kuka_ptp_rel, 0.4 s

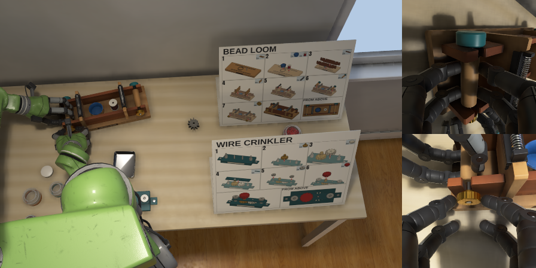R joints -15 -47 63 75 3 -60 138, 502 -126 33, 66 0 -75, -16 -98 -14, 29, tips 19 -23 146, 18 23 146, -18 21 146, -18 -21 146. L joints -18 34 28 16 69 -90 114, 575 -139 46, -12 -65 -75, -13 -74 66, 15, tips 19 16 145, 18 -15 145, -18 -15 145, -18 16 145. Torso joints 732. Base. Camera -195 -292 1469, 34 -15 -93, -40 -91 0

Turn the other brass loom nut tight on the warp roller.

R: PTP_REL {A1 -16.65, A2 16.30, A3 -2.78, A4 -18.11, A5 -20.66, A6 -29.50, A7 14.07}
R: GRIP(9.3)
R: SET_thumb({thumb_x 0.1, thumb_y 5.9, thumb_z 0.0})
R: SET_index({index_x 0.0, index_y -4.5, index_z 0.0})
R: SET_middle({middle_x 0.0, middle_y -5.4, middle_z -0.2})
R: SET_ring({ring_x 0.0, ring_y 5.3, ring_z -0.3})
L: PTP_REL {A1 -4.73, A2 -0.36, A3 4.82, A4 -0.80, A5 -13.01, A6 -1.30, A7 9.70}
L: GRIP(0.7)
